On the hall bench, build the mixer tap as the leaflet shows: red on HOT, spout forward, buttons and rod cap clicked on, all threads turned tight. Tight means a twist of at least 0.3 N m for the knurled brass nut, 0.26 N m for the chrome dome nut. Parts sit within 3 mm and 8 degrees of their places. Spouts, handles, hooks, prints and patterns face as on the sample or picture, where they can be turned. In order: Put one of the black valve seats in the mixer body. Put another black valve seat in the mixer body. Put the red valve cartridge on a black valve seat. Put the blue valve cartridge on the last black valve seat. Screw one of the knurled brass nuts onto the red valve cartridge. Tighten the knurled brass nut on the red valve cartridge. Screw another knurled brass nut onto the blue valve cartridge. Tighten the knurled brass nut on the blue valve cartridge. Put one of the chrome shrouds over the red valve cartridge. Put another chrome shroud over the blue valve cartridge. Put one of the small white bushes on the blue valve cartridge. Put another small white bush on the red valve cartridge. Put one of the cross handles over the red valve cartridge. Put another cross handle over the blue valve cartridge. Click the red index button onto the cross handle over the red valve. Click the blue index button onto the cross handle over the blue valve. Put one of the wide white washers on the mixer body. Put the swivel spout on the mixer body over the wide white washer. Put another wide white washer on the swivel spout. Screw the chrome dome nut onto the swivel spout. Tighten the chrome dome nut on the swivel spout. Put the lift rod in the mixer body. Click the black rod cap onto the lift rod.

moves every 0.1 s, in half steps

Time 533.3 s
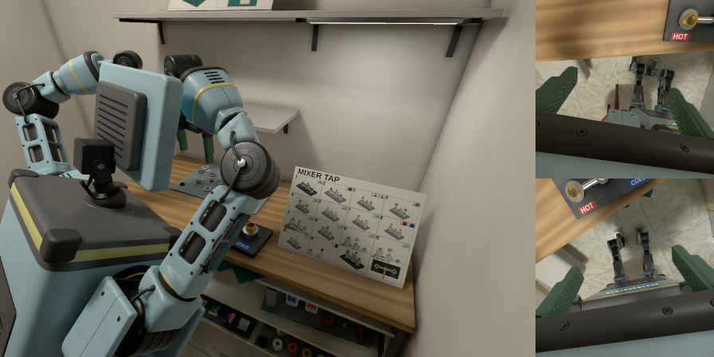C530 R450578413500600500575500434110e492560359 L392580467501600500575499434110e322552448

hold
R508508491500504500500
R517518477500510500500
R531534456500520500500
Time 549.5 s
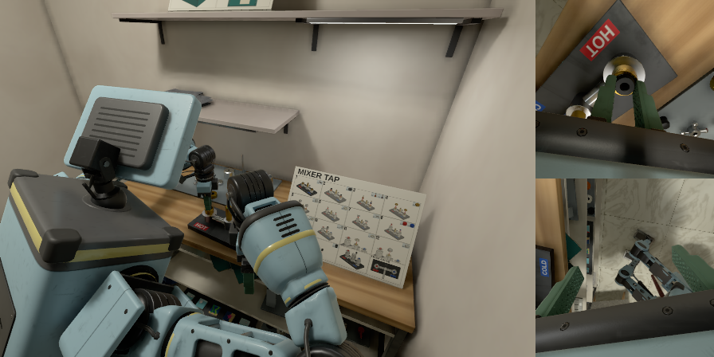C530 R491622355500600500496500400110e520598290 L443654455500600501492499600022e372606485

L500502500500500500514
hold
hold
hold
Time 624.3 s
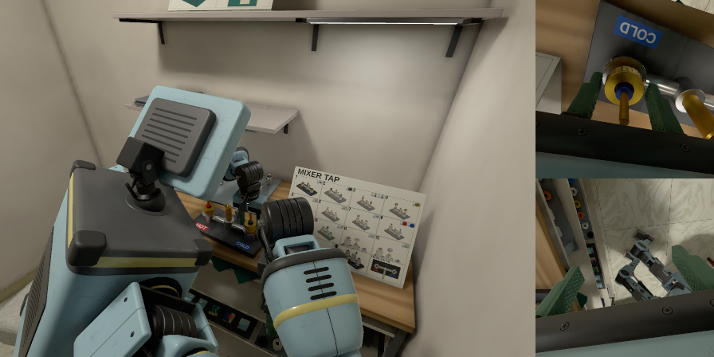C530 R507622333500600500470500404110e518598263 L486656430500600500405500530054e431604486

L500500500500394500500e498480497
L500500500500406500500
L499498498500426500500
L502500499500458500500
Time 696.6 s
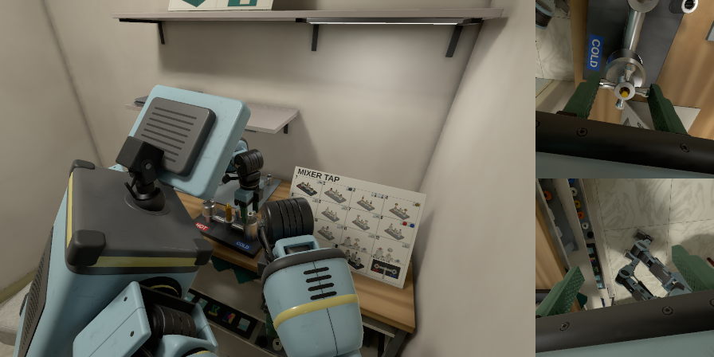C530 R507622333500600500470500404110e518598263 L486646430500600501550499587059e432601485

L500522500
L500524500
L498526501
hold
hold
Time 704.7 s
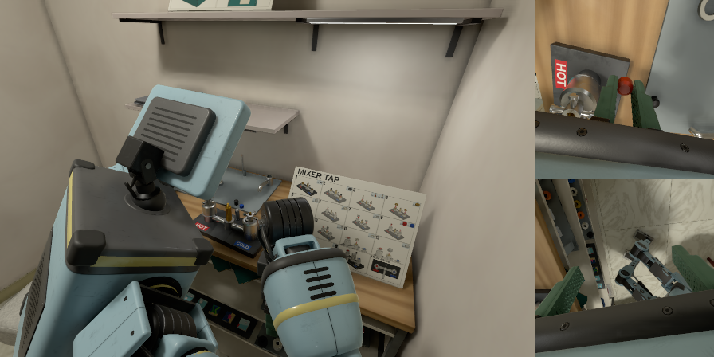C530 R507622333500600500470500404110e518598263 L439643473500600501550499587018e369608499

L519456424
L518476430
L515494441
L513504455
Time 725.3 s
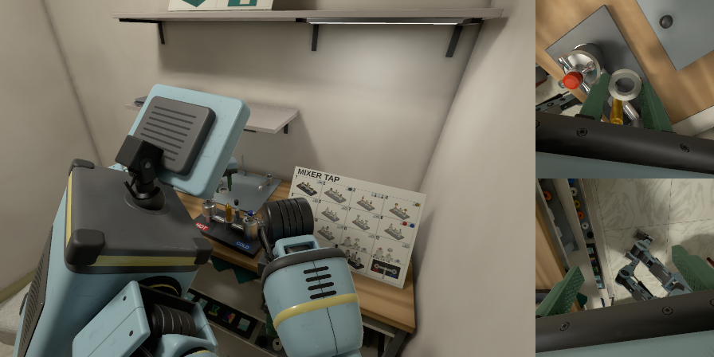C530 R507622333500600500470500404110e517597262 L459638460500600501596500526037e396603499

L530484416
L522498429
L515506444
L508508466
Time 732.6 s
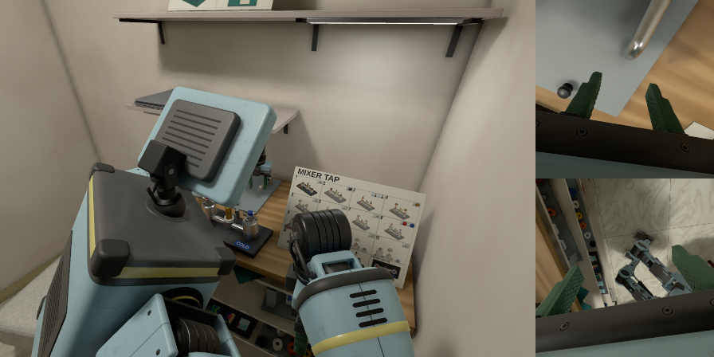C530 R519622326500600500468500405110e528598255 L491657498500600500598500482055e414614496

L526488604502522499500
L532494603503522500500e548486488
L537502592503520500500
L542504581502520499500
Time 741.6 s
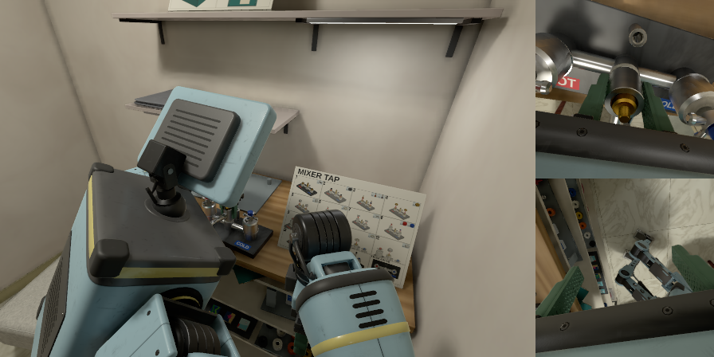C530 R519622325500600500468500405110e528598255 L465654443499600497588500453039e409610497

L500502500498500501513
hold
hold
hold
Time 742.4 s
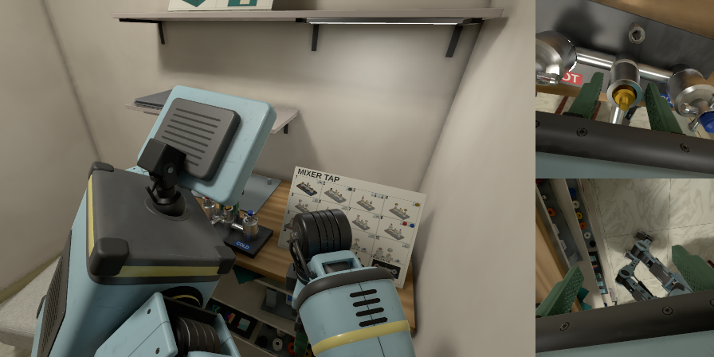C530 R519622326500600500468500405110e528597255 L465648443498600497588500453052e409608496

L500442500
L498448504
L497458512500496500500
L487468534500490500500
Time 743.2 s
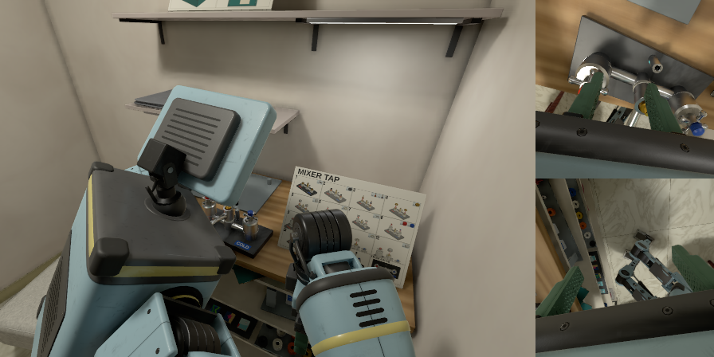C530 R519622326500600500468500405110e528597255 L457637459499600498594500466052e394606497

L447542588501474502500
L446552586503472500500
L447554583503474500500
L447554583502474499500
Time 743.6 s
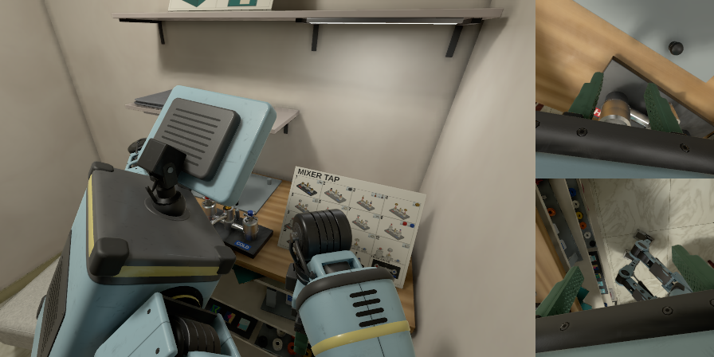C530 R519622326500600500468500405110e528597254 L445649480499600498599501488052e373613493

L448552585502474499500
L451546590503474500500
L455540595503476500500e455510479
L457534598504476499500e465510483
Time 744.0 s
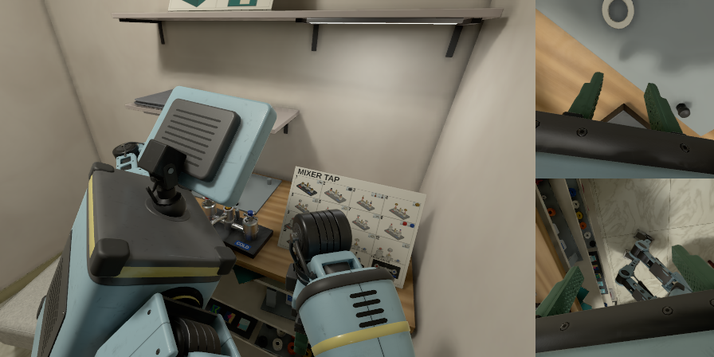C530 R519623326500600500468500405110e528597255 L434658499500600499600500507052e360615488

L461528595503476498500e476508488
L469520577502480499500e486502495
L480516554503486500500e494500499
L491508529503492500500e498500501
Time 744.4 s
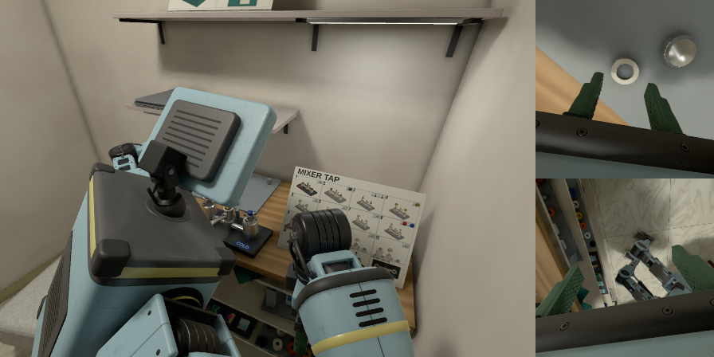C530 R519622326500600500468500405110e528598255 L428663514500600501598500520052e356616486

Le498502501
L502500499500500500500
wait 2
L500500500
L500506500
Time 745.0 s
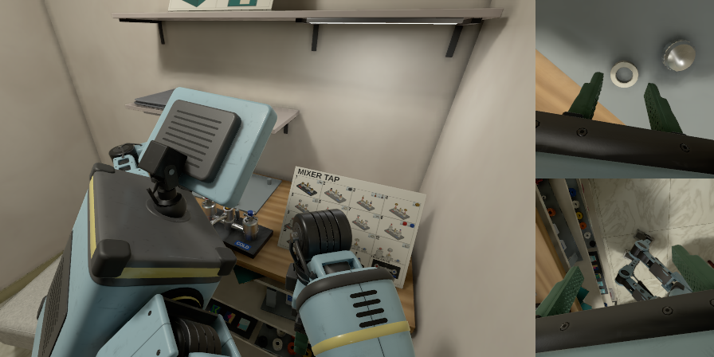C530 R519622326500600500468500405110e528598255 L428663514500600501598500520052e356616486

L500518500
L500526497
L499528498
L500526500
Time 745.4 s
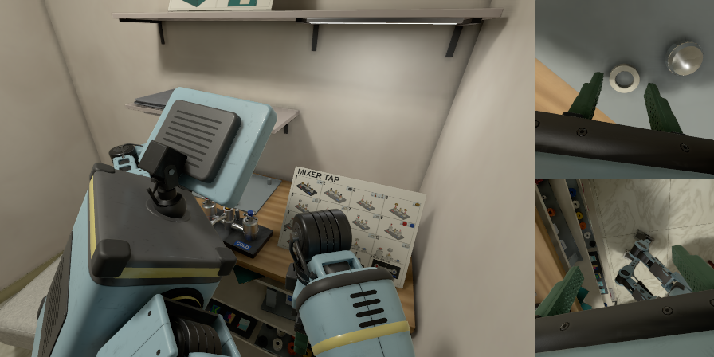C530 R519622326500600500468500405110e528598255 L428668514500600500598500520052e356616485

L500524500
L500518500
hold
hold
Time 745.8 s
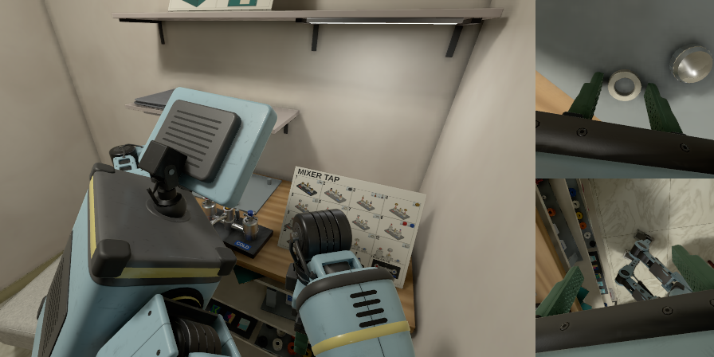C530 R519622326500600500468500405110e528598255 L428671514500600501598500520052e356617485

L500500500500500500482
hold
hold
hold
L500498500
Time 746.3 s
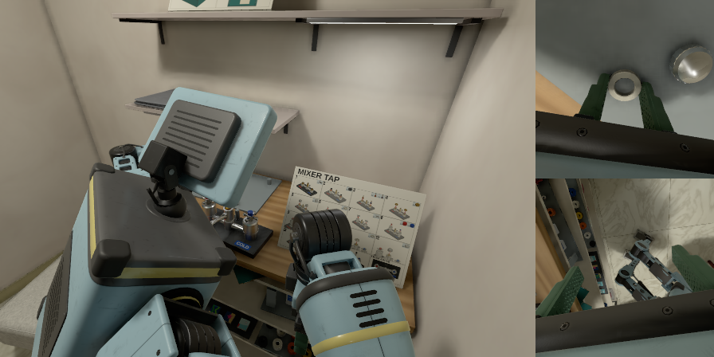C530 R519622326500600500468500405110e528598255 L428671514500600501598500520038e356617485

L500488500500500500495
L502476499
L502470499
L500472500
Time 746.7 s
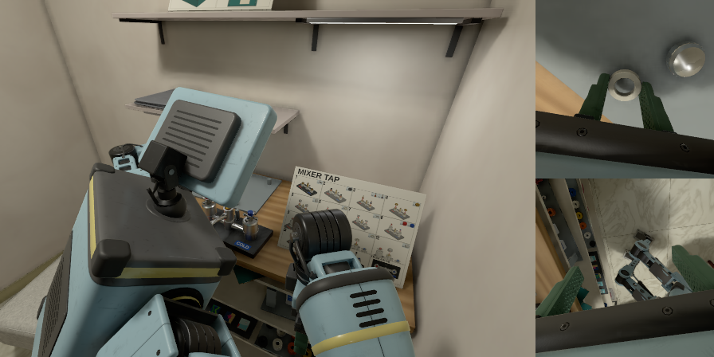C530 R519622326500600500468500405110e528598255 L428667514500600501598500520038e356616485

L498484501
hold
L500500500
hold
L502498496
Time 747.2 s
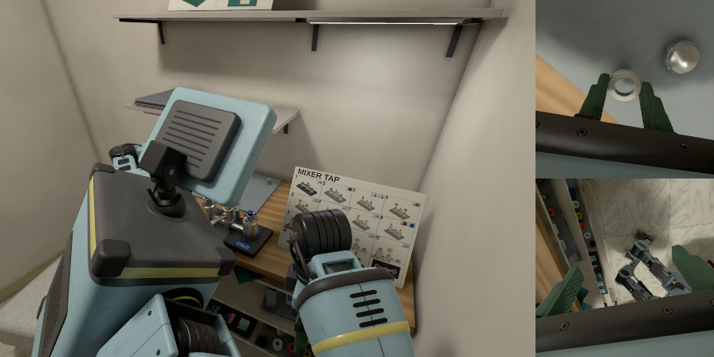C530 R519622326500600500468500405110e528598255 L428665514500600501598500520038e356616486

L508494484
L517486465
L528476440
L536468420
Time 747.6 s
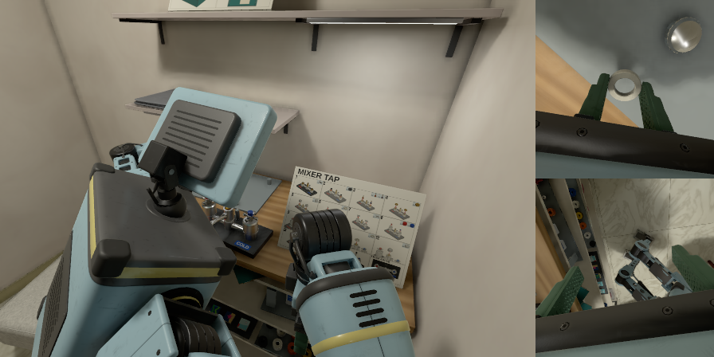C530 R519622326500600500468500405110e528598255 L432662507500600501598500520038e357616486

L541462413
L543460412
L545456415
Re499500498 L547452419e558484525
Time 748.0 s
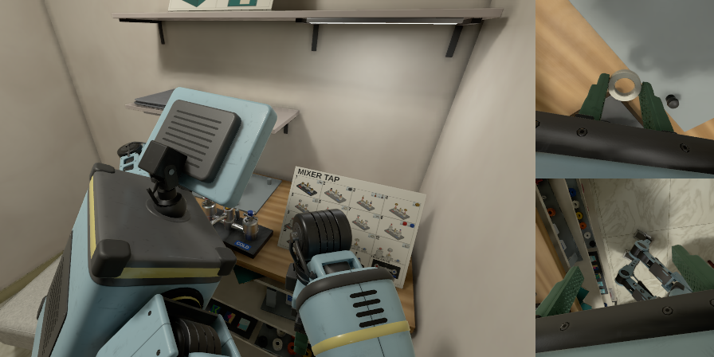C530 R519622326500600500468500405110e528598255 L439655490500600501598500520038e365615490

L547448422
L547444422
L546448420
L548450420
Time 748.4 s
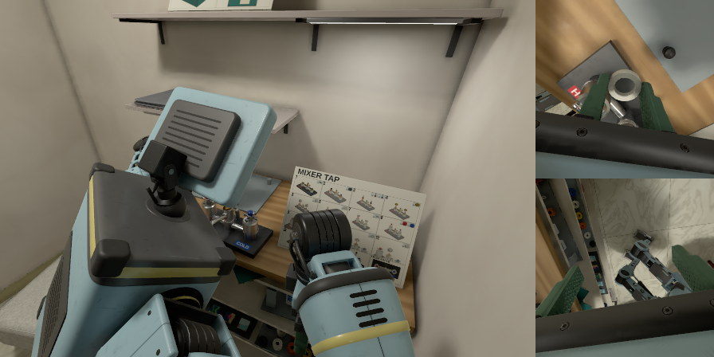C530 R519622326500600500468500405110e528598255 L451642471500600501598500520038e381610495

L547456419e589462510
L545466415
L540482416
L537500421
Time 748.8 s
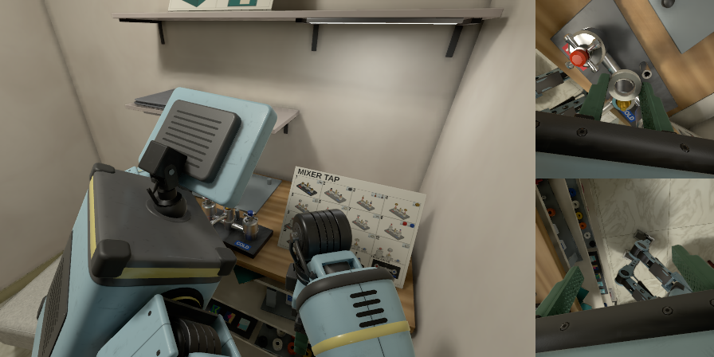C530 R519622325500600500468500405110e528598255 L460634453500600501598500520038e400602496

L527512436
L519516454
L511510477
L504504492
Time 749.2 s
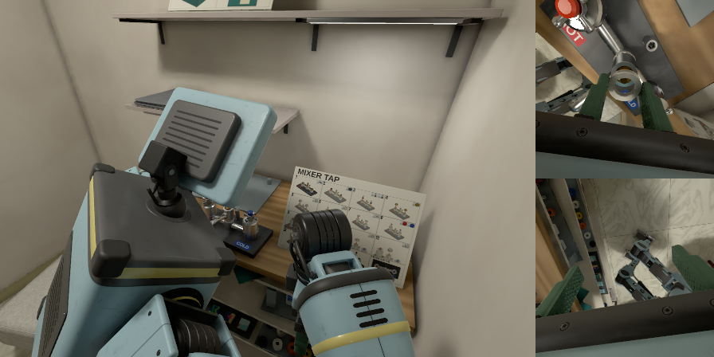C530 R519622326500600500468500405110e528598255 L465637443500600501598500520038e411601495

hold
hold
L498510501
L500518500
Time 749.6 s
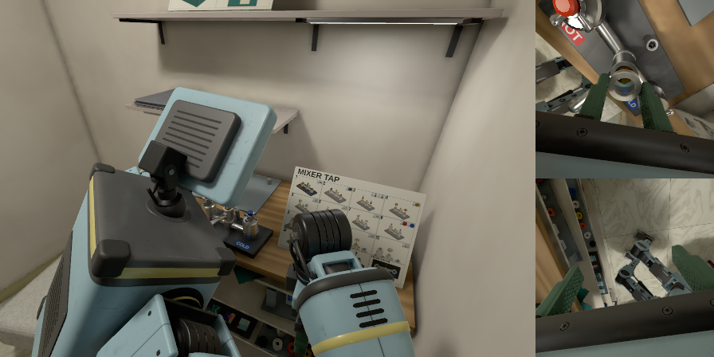C530 R519622326500600500468500405110e528598255 L465638443500600501598500520038e411601495

L501522502
L501520502e496502501
L500518500
L500516500
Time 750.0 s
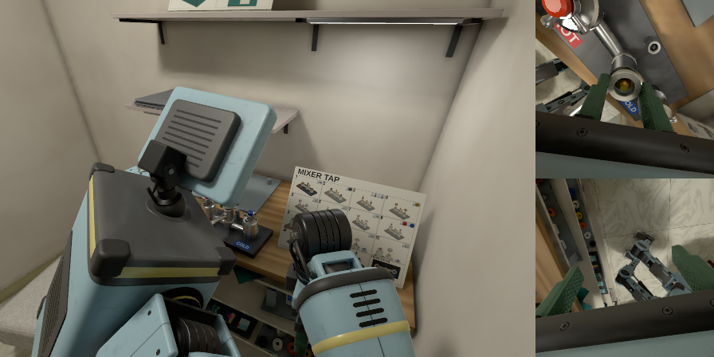C530 R519622326500600500468500405110e528598255 L465642443500600501598500520038e411603496

L500516500
L500514500
L500510500
hold
hold
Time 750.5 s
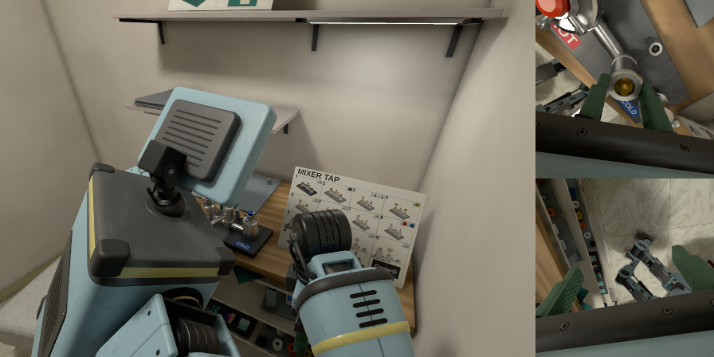C530 R519622325500600500468500405110e528598255 L465644443500600501598500520038e410604496

L500504500500500500514
hold
hold
hold
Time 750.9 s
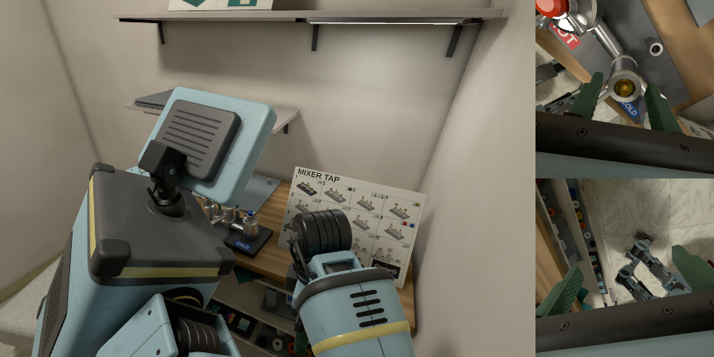C530 R519622326500600500468500405110e528598255 L465645443500600501598500520052e410604496

L500490500
L501474502
L501466504500498500500
L497472510500496500500
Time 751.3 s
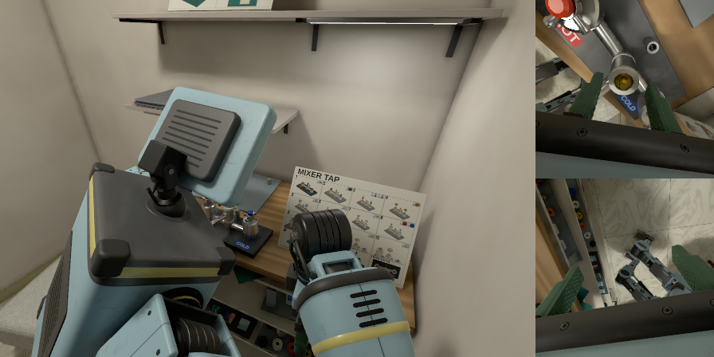C530 R519622326500600500468500405110e528598255 L465640443500600501598500521052e410602496

L494482526500488500500
L491492549500476500500
L489504563500466500500
L489516567500462500500
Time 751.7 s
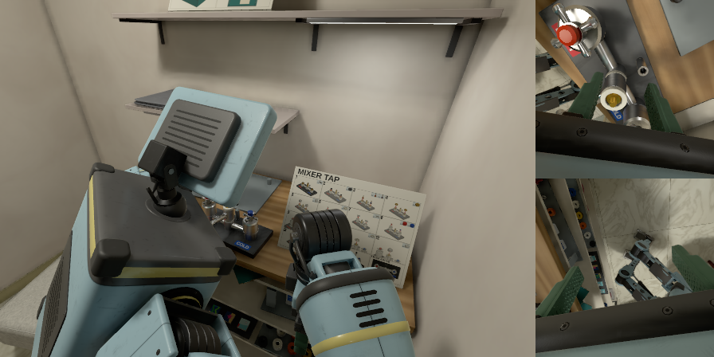C530 R519622326500600500468500405110e528598255 L463639454500600501592500540052e403604496

L492526567500462500500
L491532566500462500500e453518500
L490536564500464500500e450516499
L489538563500464500500
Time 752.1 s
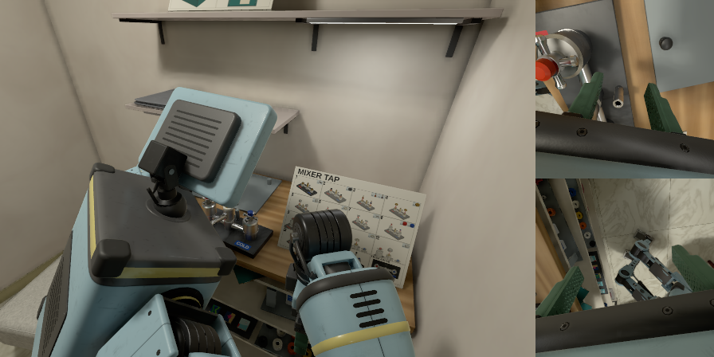C530 R519622326500600500468500405110e528598255 L461645466500600500579500561052e392608497

L485538561500462500500
L480536561500462500500
L477534561503462500500
L475532560503462500500
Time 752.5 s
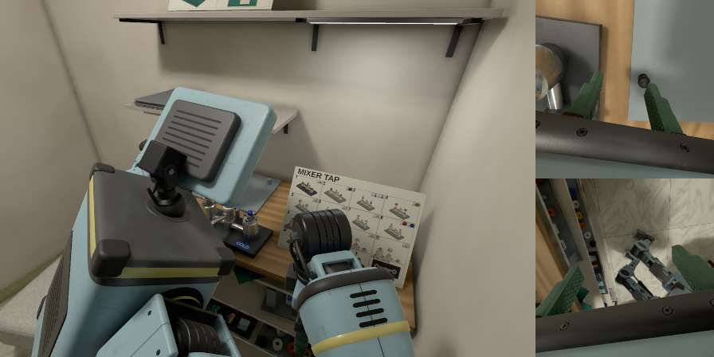C530 R519622326500600500468500405110e528598255 L457654481500600501556500583052e383612496

L474528563500464500500
L473524564500464500500
L473520564500462500500
L474514566502462499500
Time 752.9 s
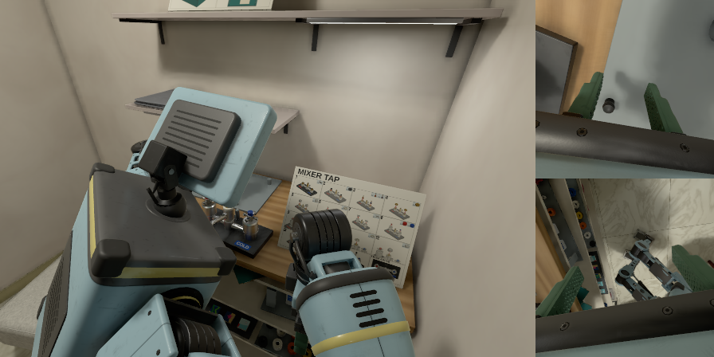C530 R519622326500600500468500405110e528598255 L451659495500600500531500595052e375615494

L475508568502464499500
L476506569500464500500
L479504570500462500500
L482502570500462500500
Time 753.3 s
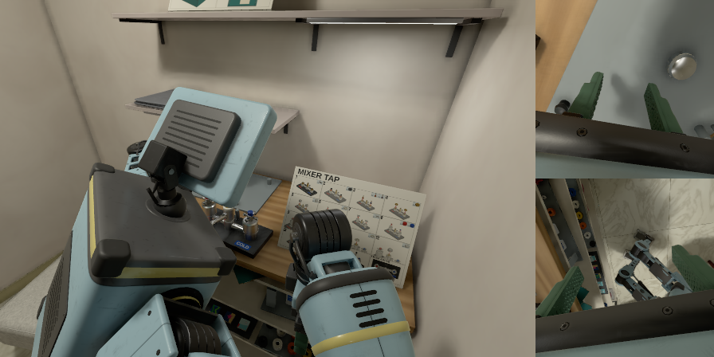C530 R519622326500600500468500405110e528598255 L446660510500600500503500600052e371616493

L480500571501462502500
L480502571501464502500
L483504565502466499500
L486506555502472499500
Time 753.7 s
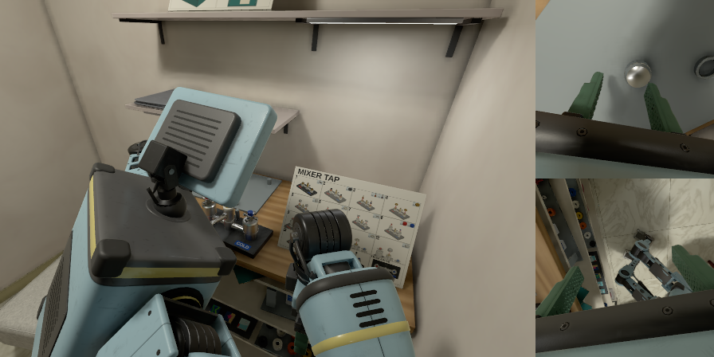C530 R519622326500600500468500405110e528598255 L442661525500600500477500597052e372616493

L490504537500482500500e502494503
L496502515500492500500
hold
L499502498501500502500
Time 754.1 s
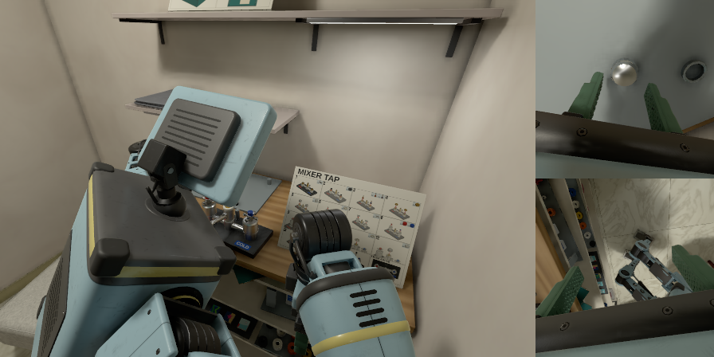C530 R519622326500600500468500405110e528597255 L441661528500600500471500596052e372615493

L500500500
hold
L500508500
L499522498
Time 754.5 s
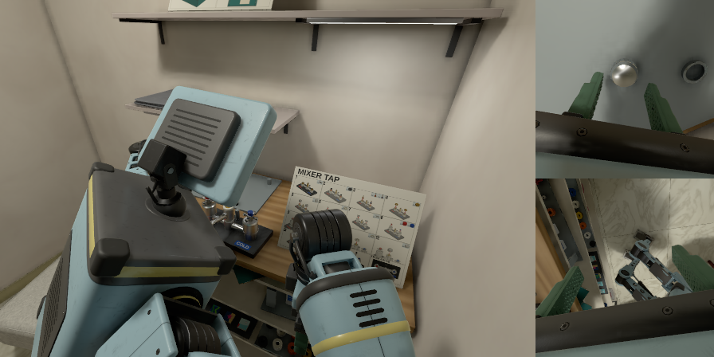C530 R519622326500600500468500405110e528597255 L441662528499600500471500596052e372615493

L499530498
L500532500
L500532500
L500528500
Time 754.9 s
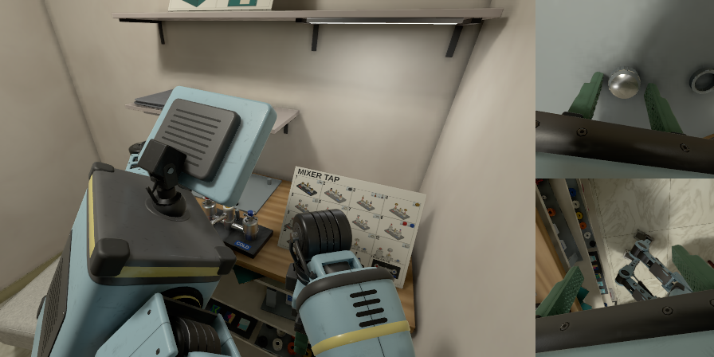C530 R519622326500600500468500405110e528597255 L441669528499600500472500596052e372616493

L500518500
L500508500
hold
hold
L500500500500500500480
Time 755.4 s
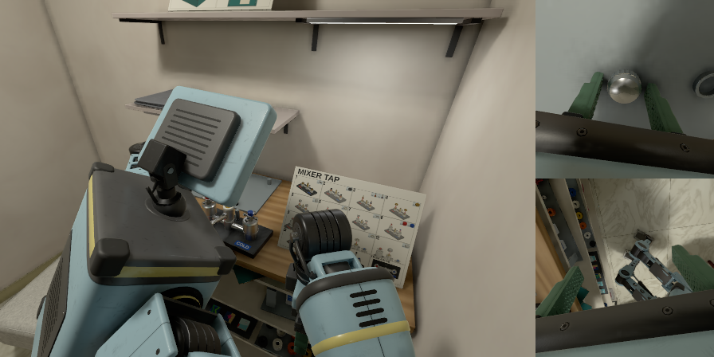C530 R519622326500600500468500405110e528597255 L441671528499600500472500596052e372617493

hold
hold
hold
L500492500
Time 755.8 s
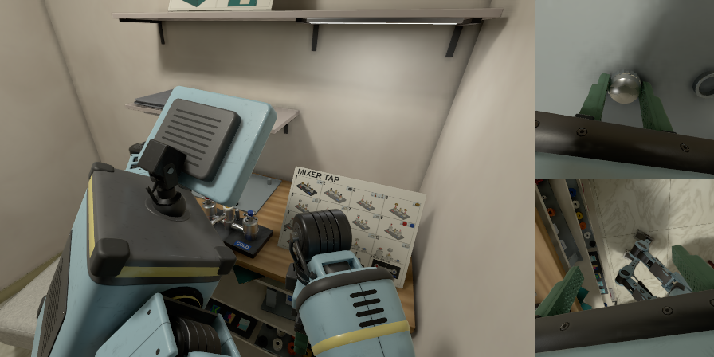C530 R519622326500600500468500405110e528597255 L441671528499600500472500596038e372617493

L500480500500500500493
L500470500502500499504
L500466500
L500472500500500500500
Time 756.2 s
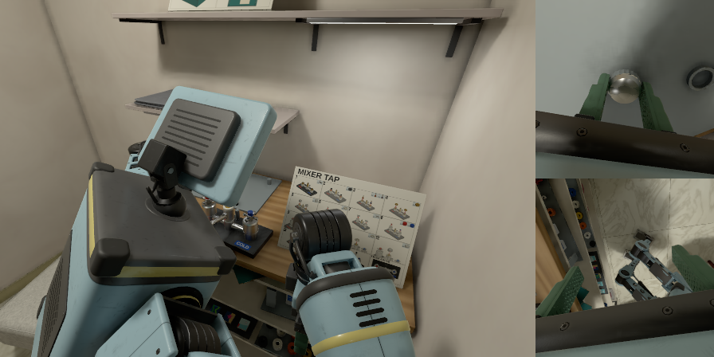C530 R519622326500600500468500405110e528597255 L441666528500600501471499596038e371616493

hold
hold
hold
hold
hold
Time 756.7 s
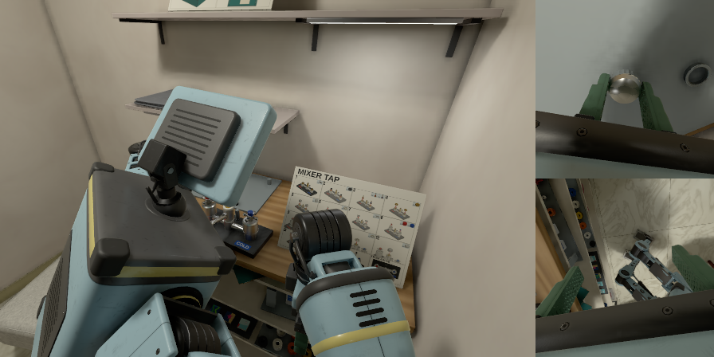C530 R519622326500600500468500405110e528597255 L441664528500600501471499596038e372616493

L504496482500492500500
L509492461500482500500
L512488442500474500500
L515488429500468500500
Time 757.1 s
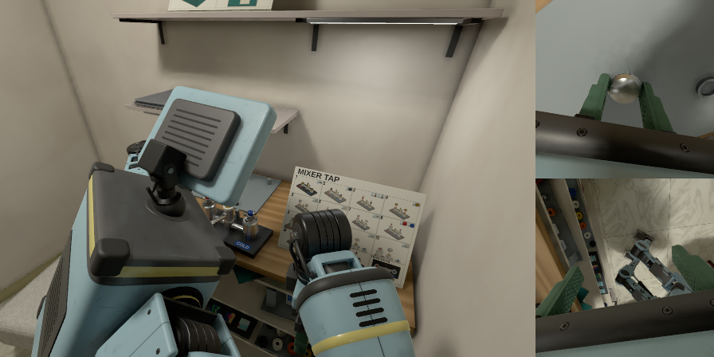C530 R519622326500600500468500405110e528597255 L443662519500600501458499591038e370616492

L518490423500464500500
L520490421497464500500
L518490423497464500500
L518486423500464500500
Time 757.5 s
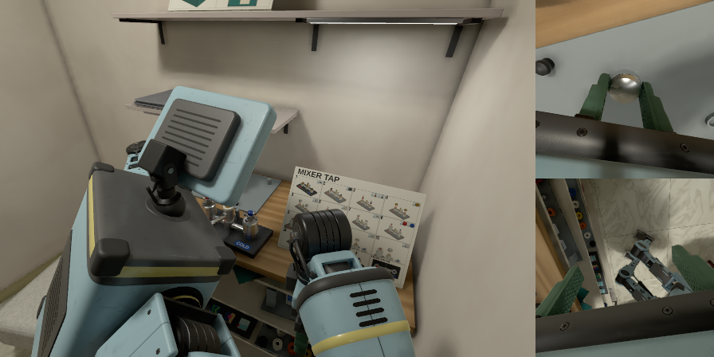C530 R519622326500600500468500405110e528597255 L446661504500600500438500578038e370616492

L519482424500464500500
Re500502500 L522478425498464501500e520488508
L523472426498464501500
L523466429500462500500
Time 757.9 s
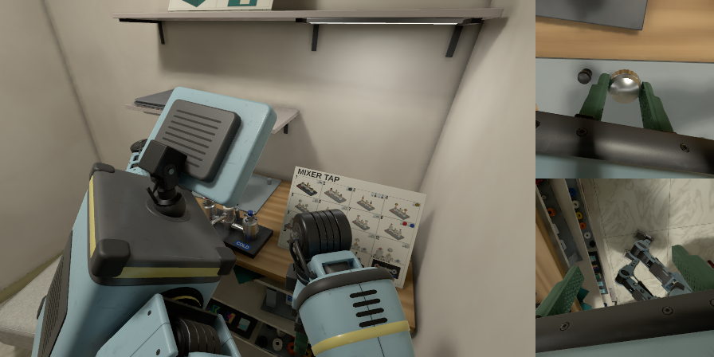C530 R519622326500600500468500405110e528598255 L451655486500600501417499556038e375614494

L522464432500462500500
L522460435499464498500
L523456436499464498500
L523454436498464501500
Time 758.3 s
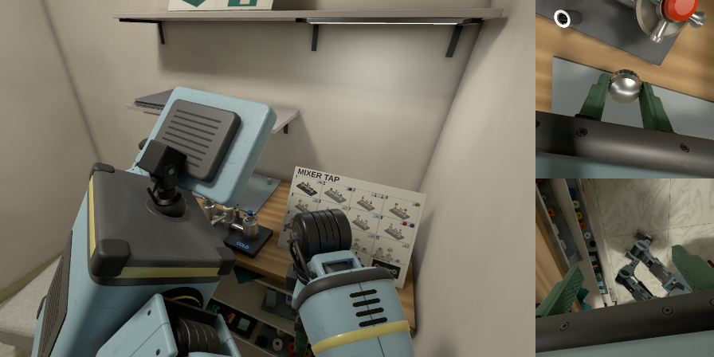C530 R519622326500600500468500405110e528597255 L456646472500600501405500532038e383610496

L521454438498464501500e552466504
L521454438500464500500
L519458434500464500500
L519466431500464500500
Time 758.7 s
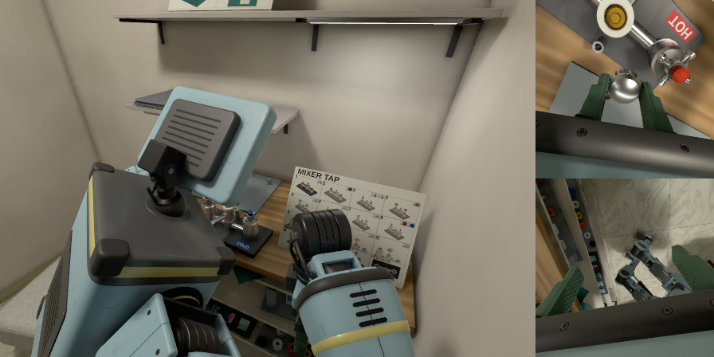C530 R519622326500600500468500405110e528597255 L460637458500600501400500506038e395603496

L521478430499464498500
L519492431499466498500
L514504441498472501500
L510510456498478501500
